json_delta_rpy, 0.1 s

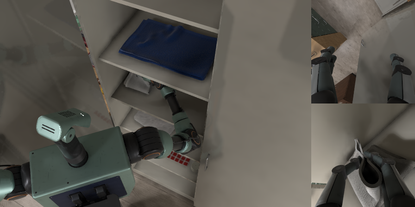R 646 -340 396, 81 32 -49, 15 -93 -35, 0, tips 0 -6 146, 12 8 147, -12 10 148. L 314 326 594, 0 0 -100, 0 -100 0, 126, tips 0 75 145, 12 -74 147, -12 -74 147. Camera -436 -177 1691, 55 -11 -83, -29 -96 -6

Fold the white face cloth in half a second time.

{"right": {"position": {"x": 6.6, "y": -6.2, "z": -5.3}, "rotation": {"roll": 1.6, "pitch": 2.4, "yaw": 2.6}}}
